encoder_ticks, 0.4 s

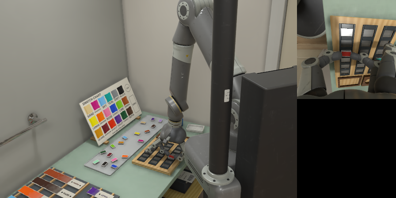R joints -13 35 5 137 12 2 -39, 412 129 30, 8 8 -99, 72 68 12, 22, tips 0 -24 158, 30 113 167, 0 21 160, -30 107 170. Torso joints 771. Base. Camera -659 500 843, 88 -23 -41, -28 -96 -6
1900,2451,2105,3611,2189,2066,1600,22,0,-24,158,30,113,167,0,21,160,-30,107,170,771,0,0,2048

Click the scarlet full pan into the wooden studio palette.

1905,2474,2109,3603,2192,2046,1604,7,0,-9,150,30,103,173,0,-5,145,-30,99,174,771,0,0,2048
